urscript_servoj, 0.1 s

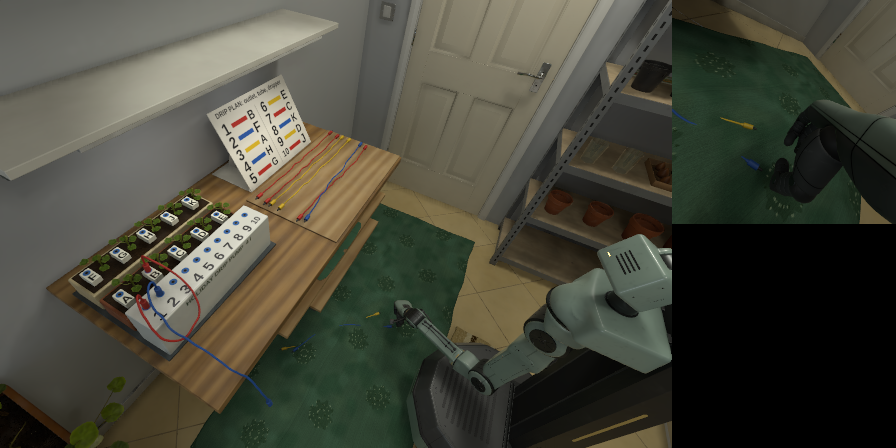R joints 27 -3 85 -25 -53 45, 468 -254 101, 0 0 -100, 48 -88 0, 13, tips 22 34 129, 23 79 130, 8 52 89, -13 48 80. Torso joints 111. Base. Camera 476 675 1613, 27 -64 -72, -88 -47 9
servoj([0.4655, -0.0509, 1.4752, -0.4417, -0.9184, 0.7818])
rq_move(227)
set_thumb([0.022, 0.034, 0.129])
set_index([0.023, 0.079, 0.130])
set_middle([0.008, 0.052, 0.089])
set_ring([-0.013, 0.048, 0.080])
set_torso([0.111])
set_base([0.000, 0.000, 0.0000])

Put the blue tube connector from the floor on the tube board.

servoj([0.4657, -0.0394, 1.4092, -0.4652, -0.8734, 0.8218])
rq_move(228)
set_ring([-0.014, 0.048, 0.080])
set_base([0.000, 0.000, 0.0001])
